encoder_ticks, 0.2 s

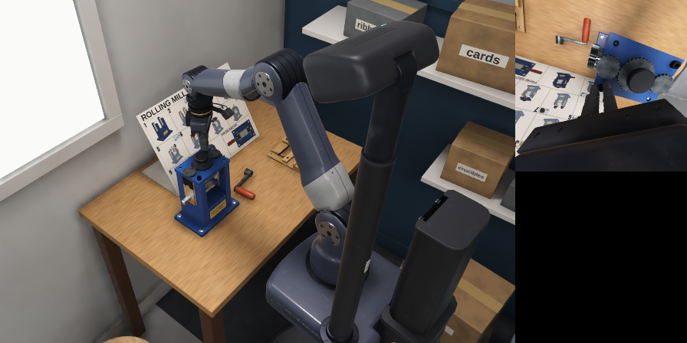R joints 2 42 69 0 69 -42, 584 -16 230, 0 0 -100, -64 77 0, 11. Torso joints 540. Base. Camera -315 681 1171, 51 -52 -68, -72 -69 0
2069,2528,2836,2049,2829,1574,11,540,0,0,2048

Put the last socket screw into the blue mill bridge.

2069,2531,2834,2049,2828,1892,0,540,0,0,2048
